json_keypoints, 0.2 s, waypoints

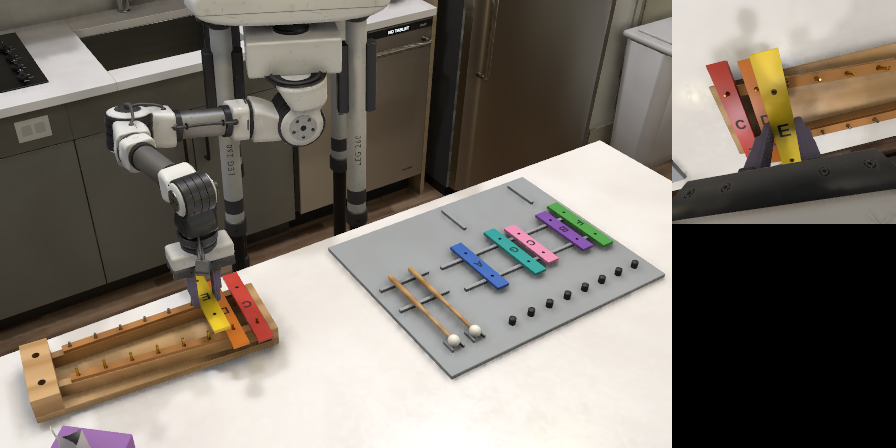R 662 -214 109, 0 0 -100, 31 -95 0, 29. Base. Camera 1746 -129 1041, -80 11 -59, 14 99 0
{"arm": {"points": [661.8, -213.8, 229.0, 654.4, -190.9, 108.9, 669.7, -237.8, 109.1]}, "base": [0.0, 0.0, 0.000]}

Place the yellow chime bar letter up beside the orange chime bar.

{"arm": {"points": [664.9, -227.3, 214.0, 659.1, -209.2, 93.9, 671.2, -246.6, 94.1]}, "base": [-0.1, -0.5, 0.000]}
